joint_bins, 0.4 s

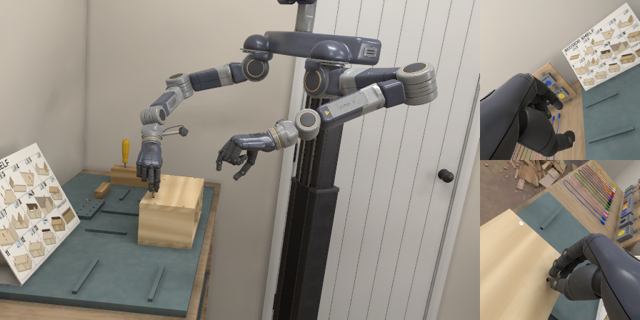R joints 28 69 -100 72 91 -42 -31, 524 -17 196, -2 -1 -100, 36 93 -1, 0, tips 15 41 125, 24 55 125, 6 56 125, -10 40 64, -21 39 58. L joints 98 95 -118 118 45 -2 36, 441 313 346, 40 -14 -91, -86 30 -42, 22, tips 15 -21 124, 15 -73 125, 7 -43 74, -10 -40 66, -21 -39 59. Torso joints 825. Base. Camera 1006 1330 678, -49 -84 -25, -87 48 10

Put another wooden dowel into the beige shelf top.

127 125 128 125 127 129 125 0 128 128 128 128 128 128 128 128 128 128 128 128 128 128 128 128 128 128 128 128 128 128 59 128 128 128 128 128 128 128 128 128 128 128 128 128 128 128 128 128 128 128
